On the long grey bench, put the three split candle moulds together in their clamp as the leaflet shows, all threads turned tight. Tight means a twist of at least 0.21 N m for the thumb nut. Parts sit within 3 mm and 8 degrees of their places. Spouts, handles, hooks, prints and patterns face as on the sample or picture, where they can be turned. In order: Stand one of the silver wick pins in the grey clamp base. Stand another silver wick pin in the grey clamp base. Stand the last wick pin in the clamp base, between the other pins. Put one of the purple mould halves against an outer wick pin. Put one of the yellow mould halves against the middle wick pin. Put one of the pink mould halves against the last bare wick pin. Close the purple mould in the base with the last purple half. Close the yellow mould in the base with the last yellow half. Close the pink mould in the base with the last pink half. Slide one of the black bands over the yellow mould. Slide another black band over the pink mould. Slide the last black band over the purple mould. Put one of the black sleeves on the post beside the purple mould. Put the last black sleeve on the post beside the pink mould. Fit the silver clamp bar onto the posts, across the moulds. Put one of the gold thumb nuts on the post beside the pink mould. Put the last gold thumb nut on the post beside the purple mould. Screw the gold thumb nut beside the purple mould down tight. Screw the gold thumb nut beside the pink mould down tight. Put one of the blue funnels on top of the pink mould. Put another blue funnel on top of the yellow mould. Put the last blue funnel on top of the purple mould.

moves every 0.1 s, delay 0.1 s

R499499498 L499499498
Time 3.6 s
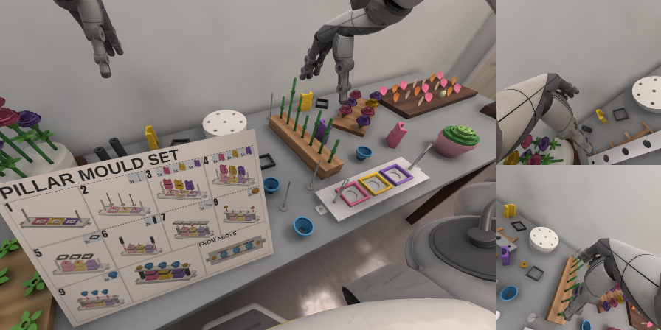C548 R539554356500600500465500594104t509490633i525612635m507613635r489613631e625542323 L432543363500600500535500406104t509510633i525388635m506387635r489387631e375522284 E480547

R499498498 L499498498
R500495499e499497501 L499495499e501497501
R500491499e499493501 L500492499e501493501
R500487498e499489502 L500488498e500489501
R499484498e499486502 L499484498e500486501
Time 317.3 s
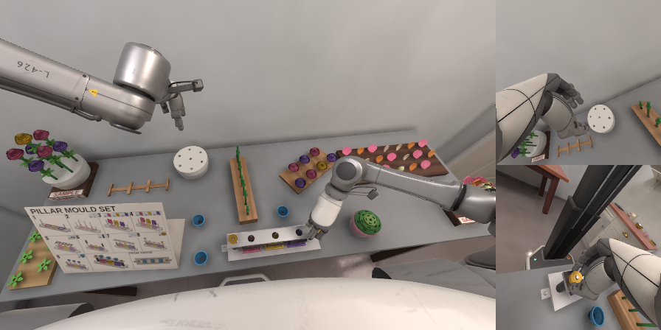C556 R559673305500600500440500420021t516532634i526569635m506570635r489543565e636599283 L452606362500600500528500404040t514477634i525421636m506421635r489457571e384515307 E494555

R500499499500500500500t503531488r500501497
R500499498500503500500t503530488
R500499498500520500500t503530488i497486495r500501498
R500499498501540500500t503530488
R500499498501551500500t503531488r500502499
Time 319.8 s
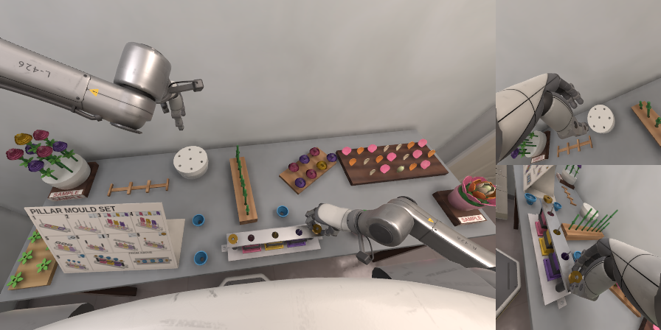C556 R559673305500600500422500562023t515530634i526569635m508570636r489547560e640606233 L452606363500600500528500404040t514477634i525421636m506421635r489457571e384515307 E494555

Ri500501500m500501500
Rt500500499i500501500m500501500
Rt500498500i500503500m500503500
Rt499495499i500506500m500506499r500499503
Rt499496500m500505500r500498506
Rt500498500m500502500r500497507
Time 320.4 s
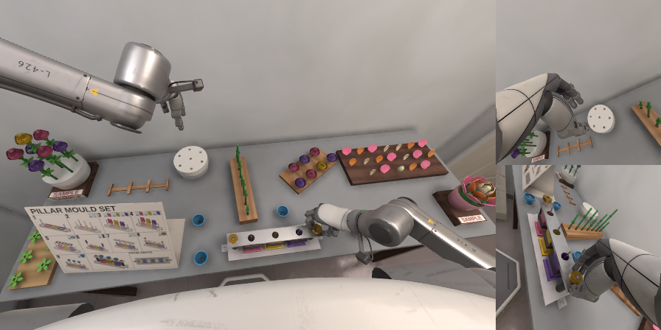C556 R559673305500600500422500563031t515527634i526573635m507574635r489546561e639607231 L452606363500600500528500404040t514477634i525421636m506421635r489457571e385515307 E494555

Ri499500500r500498507
Rm499499500r500499505e497503499
R500499499500499500500e496505498
R500499499500496500500e499502503
R499499499500492500500r500500501
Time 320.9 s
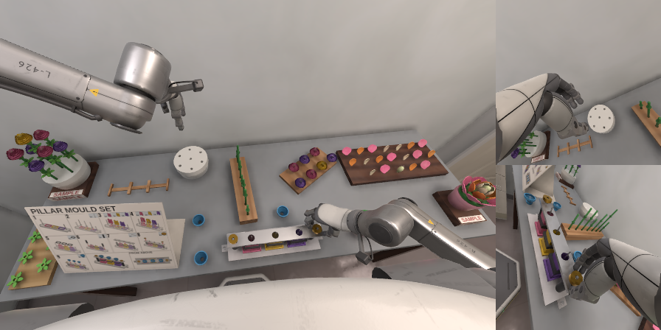C556 R559673305500600500422500563035t514525634i525576635m507576635r489543570e639608230 L452606363500600500528500404040t514477634i525421636m506421635r489457571e385515307 E494555

R499499499500484500500
R499499499500476500500
R500499500499466500500
R500500500499458500500
R500499500500454500500
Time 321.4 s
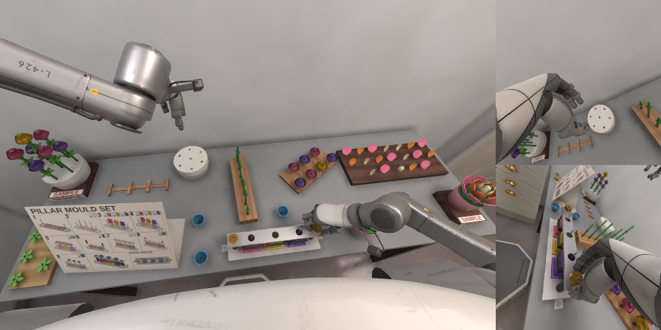C556 R559673304501600500405501530035t514525634i525576635m507576635r489543571e643602243 L452606363500600500528500404040t514477634i525421636m506421635r489457571e385515308 E494555

R499499499500455501500
R499498499499470501500
R499498499499488500500
hold
hold
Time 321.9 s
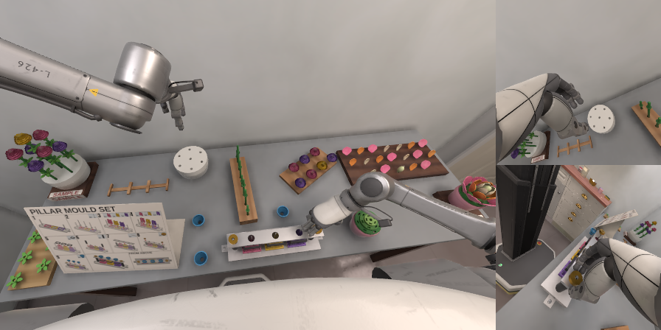C556 R559673304500600500404500471035t514525634i525576635m507576635r489543571e642602259 L452606362500600499528500404040t514477634i525421636m506421635r489457571e385515307 E494555

hold
hold
hold
R499500500
hold
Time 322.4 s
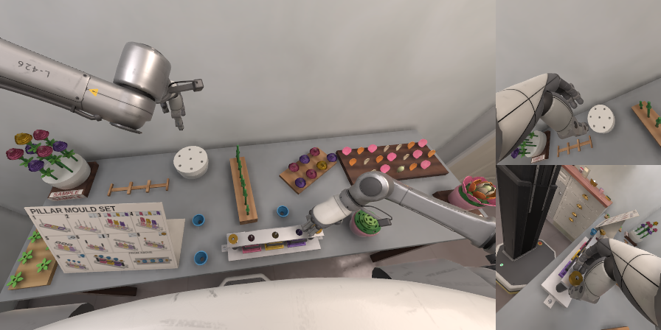C556 R559673305500600500404500471035t514525634i525576635m507576635r489543571e642602260 L452606363500600500528500404040t514477634i525421636m506421635r489457571e385515307 E494555

R499499499
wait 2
Rt500503500i500499501m500497500
Rt501504500i500497501m500495500
R499498498500501500500t501504500i500496500m500495500
Rt501504500i500494500m500495500
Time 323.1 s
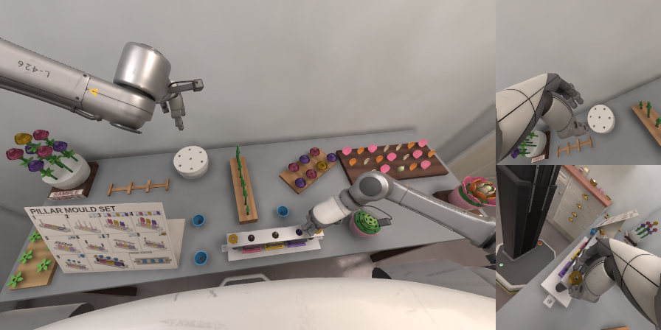C556 R559673305500600500404500471031t515527634i525575636m507574635r489543571e642602260 L452606363500600500528500404040t514477634i525421636m506421635r489457571e385515307 E494555

R500499499500503500500t501503500i500494500m500495500
R500499499500506500500t500499500m500495500
R499499499500512500500t500505499i500497499m500497499
R500500499500520500500t502518495i499492497m500492496r500500497
R500500498500535499500t503530489i498487495m499487493e504498468
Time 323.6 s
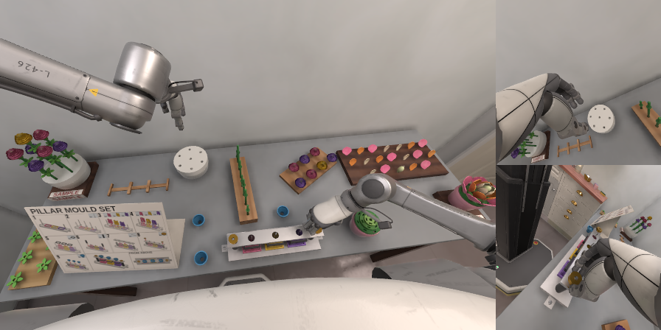C556 R559673305500600500402500481025t515528634i526569636m507569636r489543571e643602257 L452606363500600500528500404040t514477634i525421636m506421635r489457571e385515307 E494555

R500500497501547499500t504533488i498485495m499485493r500500497
R499499498501552500500t503531488m499483493r500500497e496508450
R498499500501549500500t503529489m499481492r500500497e477532438
R499499501501534500500t503530488i497489496r500500497
R501499503502516499500t503530489i497492497r500501497
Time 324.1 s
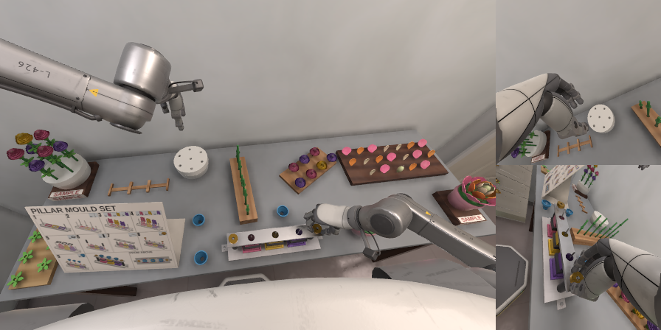C556 R558673304500600499417501556019t516532633i527564634m506571636r489544566e640607234 L452606363500600500528500404040t514477634i525421636m506421635r489457571e384515308 E494555

R502499504501504499500t503529489i497491497m500477490r500501497
Rt503529489r500501497
Rt502525491i498493498m500481492 L501500501
Rt501511497i499497499m499492497r500500501e496505497 L493498499
Rt500500499i500500499m499500500e493508495 L483497497
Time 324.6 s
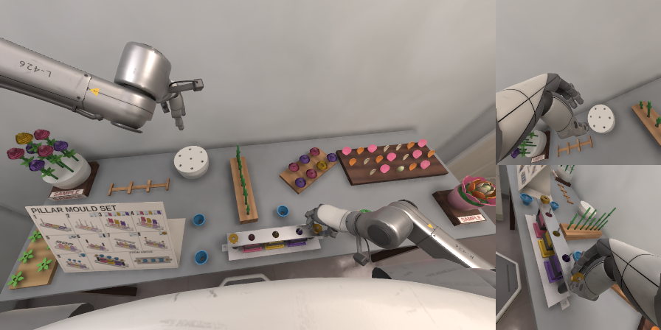C556 R558673304500600499425500567018t516533633i526563634m507571636r489545562e637611228 L452606363500600500528500404040t514477634i525421636m506421635r489457571e385515308 E494555

Rt500499500i500501499m499500500e493508495 L472497496501500500500
Rm499500500e493507496 L464498495
Rt500499500i499501500m499500500e493508496 L468500496
R502498502t500499500i499501500m500502500e492508495 L477502497
R501495501t499496499i499506500m500506499r500499502e493507496 L489502498
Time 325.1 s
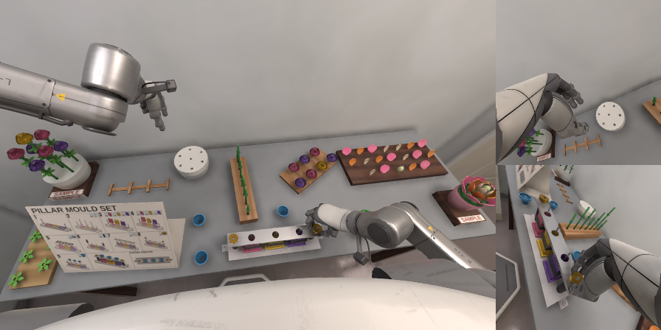C556 R559673305500600500426500567024t515529634i527567634m506573636r489545564e633614224 L438606362500600501528500404040t514477634i525421636m506421635r489457571e374516298 E494555

R501489500t499492500i500512500m501508499r500499504e495505498 L496500498
R497482498500495500500t498491500i498515500r500499506
R491476497500490500500t499494501i499509501
R485478497500482500500t500498501i499503501r500500503 L500499499
R479483497500475500500t500501500r500500502
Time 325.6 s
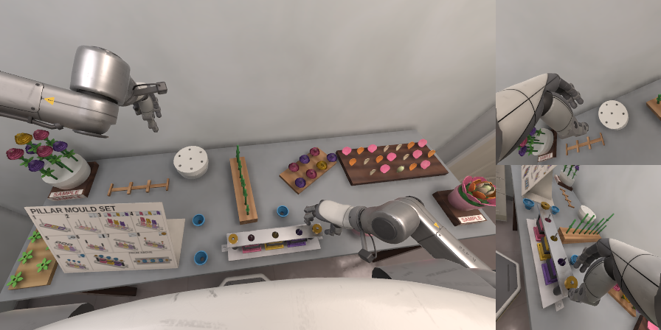C556 R557666305500600500421500562045t514520634i525582635m507581635r489543569e632615225 L435606361500600500528500404040t514477634i525421636m506421635r489457571e372517295 E494555

R477488497500472500500
R476492496499471500500
R476494496499471500500
R476495496499471501500e494505548
R476496496499471501500e493502551
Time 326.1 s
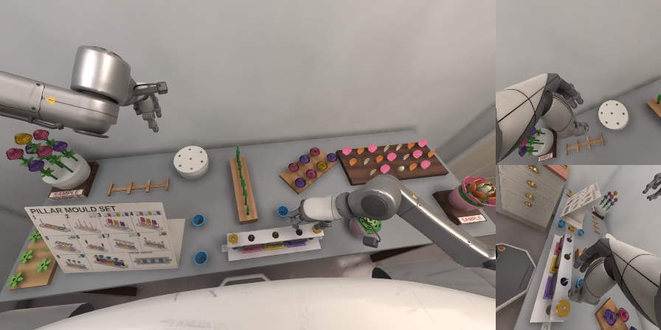C556 R545660303501600500401501517044t514521634i525581636m507581635r489543571e635615247 L435606361500600500528500404040t514477634i525421636m506421635r489457571e372516295 E494555

R476497496500471500500e488504551
R476497496500471500500
R475497496499471500500
R475498496499471500500
R476498496499471501500
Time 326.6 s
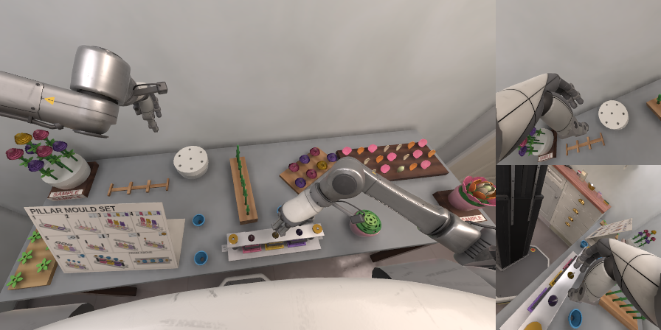C556 R533658301501600500407501464044t514521634i525581636m507581635r489543571e627618272 L435606361500600500528500404040t514477634i525421636m506421635r489457571e372516295 E494555

R476499496499472501500
R476499496500472500500
R476499496500471500500
R476499496500471500500
R476500496500472500500
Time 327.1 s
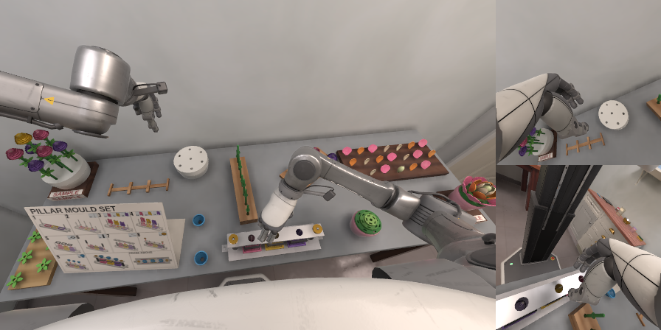C556 R520658299500600500439500421044t514521634i525581636m507581635r489543571e610622294 L435606361500600500528500404040t514477634i525421636m506421635r489457571e372516294 E494555

R477501496500472500500
R477501496500472500500
R477501496500472500500e458487536
R477501496500472500500e459475542
R477501497500472500500e456472540
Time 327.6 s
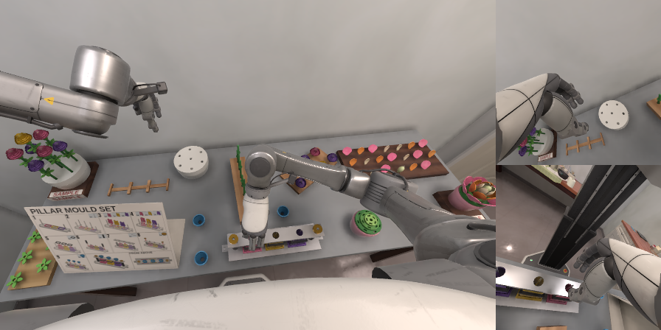C556 R507659298500600500488500401044t514521634i525581636m507581635r489543571e588620312 L435606361500600500528500404040t514477634i525421636m506421635r489457571e372516294 E494555

R477502497499472500500e453477532
R477503496499472500500e451478526
R478504496500473500500e452475523
R480505496500475500500e455477517
R485505497500480500500e465487508
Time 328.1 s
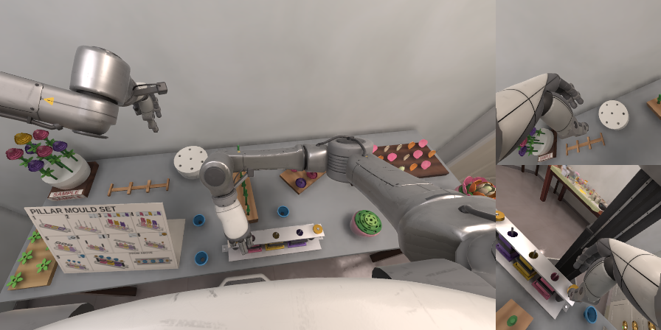C556 R495661296501600500540500408044t514521634i525581636m507581635r489543571e562607328 L435606360500600500528500404040t514477634i525421636m506421635r489457571e372516294 E494555

R490506498500486501500e476491505
R496504498500493501500e487492504
hold
hold
hold
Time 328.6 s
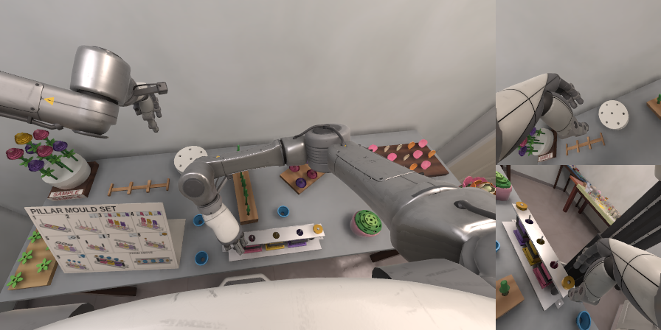C556 R489664295501600500559499420044t514521634i525581636m507581635r489543571e551602331 L435606361500600500528500404040t514477634i525421636m506421635r489457571e373516294 E494555

hold
hold
hold
R502499499
R503499499
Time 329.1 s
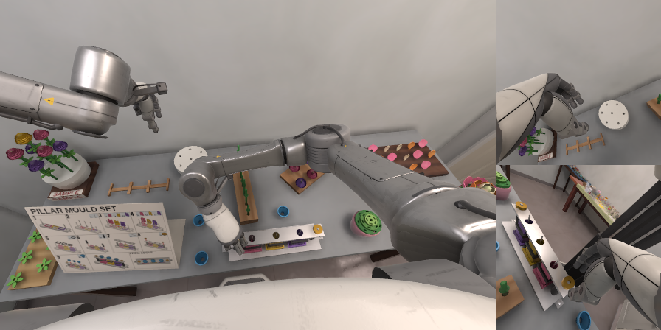C556 R489664295500600500559499419044t514521634i525581636m507581635r489543571e551602331 L435606361500600500528500404040t514477634i525421636m506421635r489457571e373516294 E494555

hold
hold
hold
R500509499t500502500i500497500m500497500
R500518500501500501500t500503500i500498500m500498500
R501520499t501512498i500494499m500494499r500500498
